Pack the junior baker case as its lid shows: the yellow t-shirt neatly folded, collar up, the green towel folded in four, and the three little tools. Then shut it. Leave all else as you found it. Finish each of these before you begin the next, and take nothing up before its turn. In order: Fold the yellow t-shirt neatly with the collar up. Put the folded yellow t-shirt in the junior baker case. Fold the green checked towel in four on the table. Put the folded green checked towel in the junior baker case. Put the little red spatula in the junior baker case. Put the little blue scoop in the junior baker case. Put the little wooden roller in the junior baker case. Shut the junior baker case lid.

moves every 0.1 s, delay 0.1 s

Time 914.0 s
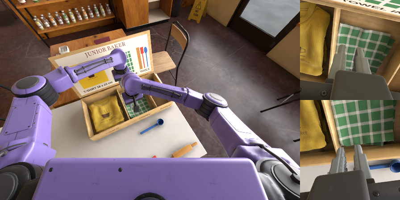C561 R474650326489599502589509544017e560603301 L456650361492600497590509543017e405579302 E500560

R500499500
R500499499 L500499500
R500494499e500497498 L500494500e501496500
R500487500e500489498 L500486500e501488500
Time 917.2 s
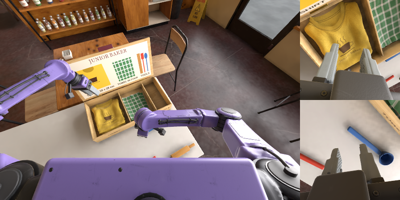C561 R489665290491600503518499598034e578616289 L417640340530595505595471491040e368575261 E500560

R504506485499491500500e504504495 L484497493488483493500
R503506485500491500500 L485497493489484492500
R503506486500491500500 L485497494489483492500
R502506486500491500500 L486497495489484492500
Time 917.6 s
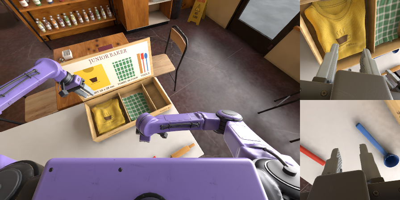C561 R490668285491600501507499600034e579617288 L411639337539592499591462515040e367575259 E500560

R501506486500491500500 L486497495489483493500
R501505486500491500500 L487497495489484493500
R501505486500491500500e500505495 L487497495489483493500
R500505487500491500500 L487497496489484492500
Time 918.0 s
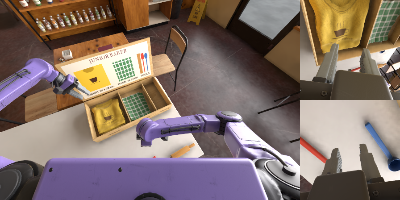C561 R491670280490600500495499600034e580618287 L406638336548588495582458539040e367574257 E500560

R500505487500491500500 L487497496489483492500
R499505487500491500500 L487497496489483492500
R499505487500491500500 L487497496489483492500
R499505487500491500500 L488497496489484492500
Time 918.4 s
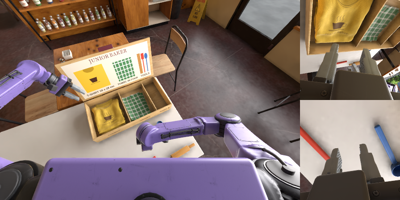C561 R491672275491600499484499599034e579619286 L402637334557582494567457561040e366574255 E500560

R499505488500491500500e499505496 L488497497489484492500
R500505488499491500500 L488497497489484493500
R500505487499491500500 L487497497489483493500
R500505488500491501500 L487497496489483493500
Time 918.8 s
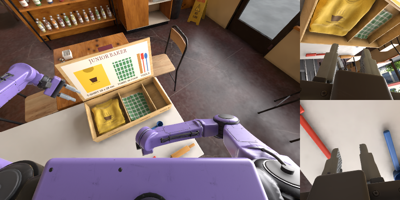C561 R490674271491600498473500596034e578620285 L397636333566575496549462579040e366574254 E500560

R499505487500491501500 L487497496489483492500
R499505487500491500500 L487497496489484492500
R500505487500491500500e498504496 L486496497489484492500
R500505488500492500500e499505495 L485496497489483492500
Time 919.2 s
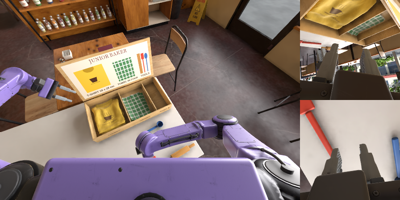C561 R490675266491599497462500593034e577621284 L392635332573568500528470591040e365574252 E500560

R501505487500492500500 L485495496489483492500
R501506487500493500500 L484495496489483493500
R501505487500495500500 L484495497489484493500
R501506487500496500500 L482495499489484493500
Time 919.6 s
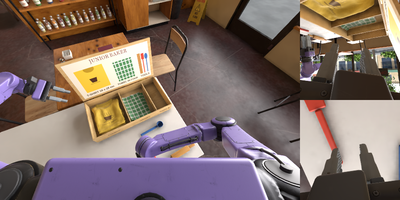C561 R490678262491599496454500589034e577623283 L387633331578562507505482598040e365573250 E500560

R501505487500496500500 L482494500490483492500
R501506487500496500500e499505495 L481494501490483492500
R501505487500496500500e499505494 L481493501489483492500
R501506487500496500500 L481493502489484492500
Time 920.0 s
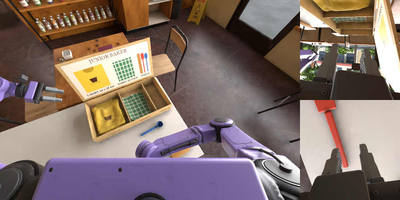C561 R490680257491600495450499587034e576624281 L380631331581556516483496598040e365573248 E500560

R501505487500496500500 L480493503489484493500
R501505488500496500500 L481493504490484493500
R501505489500497500500 L482493503491485493500
R501504491500497500500 L485494502492488494500
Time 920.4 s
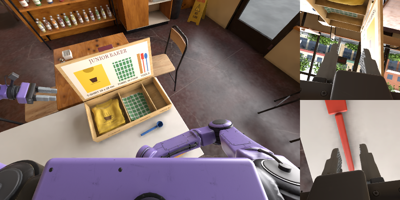C561 R491682252491600495446499584034e575625280 L373629332582551526464511593040e364573248 E500560

R501503493 L488496501494491496500
L494498501
R500501498
R500500499 L500499501500499500500
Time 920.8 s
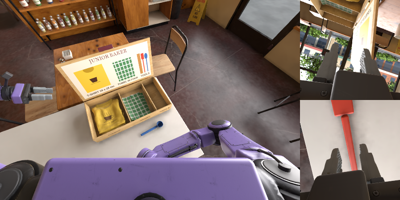C561 R491682251492600495444499583034e575625280 L370628333582549529458517589040e364573248 E500560

hold
hold
R500503500
R500507500e502503496
R500511500e503504495
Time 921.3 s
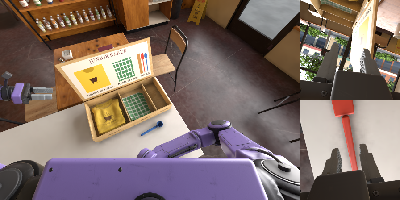C561 R491683251492600495444499583034e575626280 L370628333582549530457517589040e364573247 E500560

R501514500e503504494
R501516501 L500500499
R501516501500501500500
R500514500
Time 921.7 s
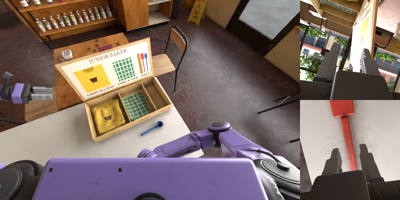C561 R491688251492600495444499583034e575627278 L370628333582549530457517589040e364573247 E500560

R500511500
hold
hold
R500500500
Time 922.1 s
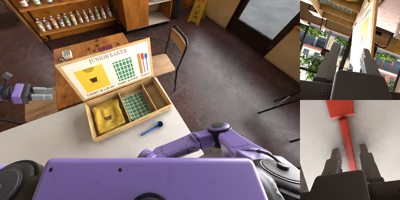C561 R491692251492600495445500584034e575627278 L370628333582549530457517589040e364573247 E500560

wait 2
R500500500500500500494
hold
R500500500500500500494
hold
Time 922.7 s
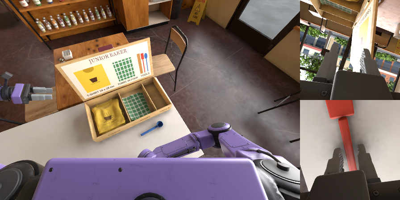C561 R491692251492600495445500584022e575627278 L370628333582549530457517589040e364573247 E500560

R500500500500500500494
hold
R500500500500500500494
hold
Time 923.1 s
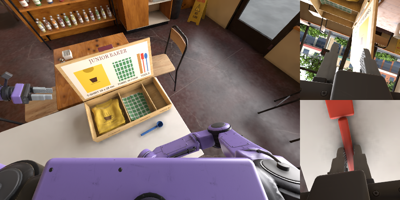C561 R491692251492600495445500584014e575627278 L370628333582549530457517589040e364573247 E500560

R500500500500500500496
hold
R500500499500500500496
R500500499500500500504
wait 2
R501497501
R501495501
R501491502e503500500
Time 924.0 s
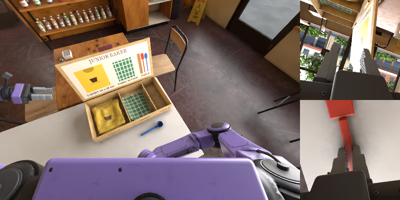C561 R491691251492600495445500584013e575627278 L370628333582549530457517589040e364573247 E500560

R500490502
R500488502
R500488502
R501489501
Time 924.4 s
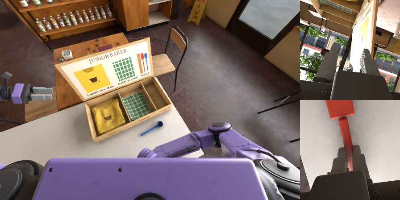C561 R491687251491600495445500584013e576626279 L370627333582549530457517589040e364573247 E500560

R501492502
hold
hold
R500500500
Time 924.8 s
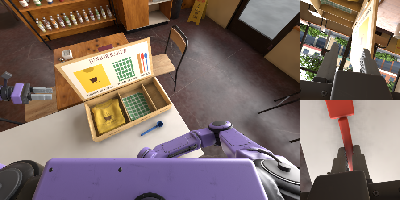C561 R491685252492600495445500584013e576626280 L370628333582549530457517589040e364573247 E500560

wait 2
R500495508500503501500
R500489517500507501500e505496503
R500482529500512500500e507492506
R501479536500516500500e508490508
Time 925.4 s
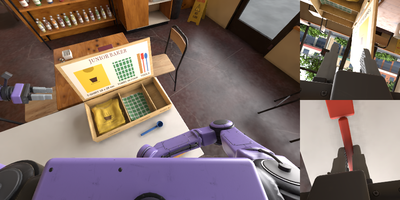C561 R491682257491599496451499587013e577624281 L370627333582549530457517589040e364573247 E500560

R501478542500519500500e509488510
R502479544500521500500e509488511
R504480544500522500500e509487510
R505480543500522500500e509487509
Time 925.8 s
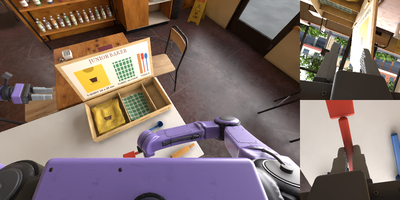C561 R492674272490599498475499597013e581620284 L370628333582549530457517589040e364573247 E500560

R506482542500522500500e509487508
R506484542500522500500e508488508
R507486542500522500500e508489507
R508488543500522500500e507490506
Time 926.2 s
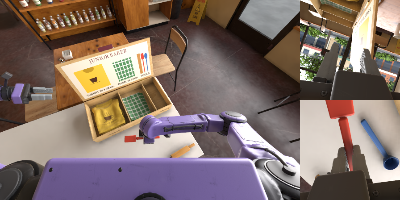C561 R494668287490599501502500600013e584616287 L370628333582549530457517589040e364573247 E500560

R509491545500522500500e507491505
R510494547501522500500e506491505
R511496549501522500500e505492504
R513497550501522500500e505492504
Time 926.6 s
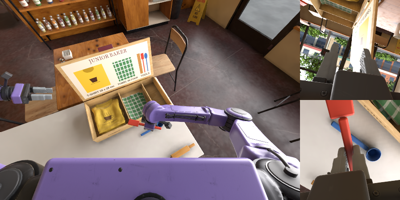C561 R498665304490599504529499596013e586612289 L370628333582549530457517589040e364573247 E500560

R514497552500522501500e504492505
R515497552500522501500e502492505
R515497554500522501500e499492506
R515498554501522500500e496493507
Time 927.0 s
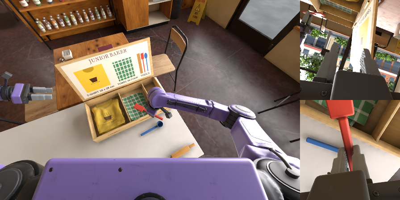C561 R503664323491599506554500584013e587609291 L370628333582549530457517589040e364573247 E500560

R514498554501522500500e492493509
R512498554501522500500e489494509
R510499555501521500500e484494510
R508502554501520500500e479494512
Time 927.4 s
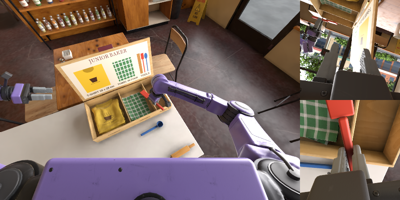C561 R507664343493599508575500566013e583607294 L370628333582550530457517589040e364573247 E500560

R505507552501518500500e475495511
R502510548501517500500e472496511
R500511540501513500500e472497509
R500510531501510500500e477497506
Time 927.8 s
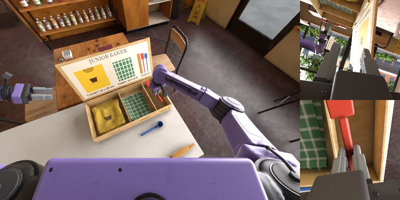C561 R509667360495599509588500548013e573605298 L370628333582550530457517589040e364573247 E500560

R500506518
hold
R500500502501501500500
hold
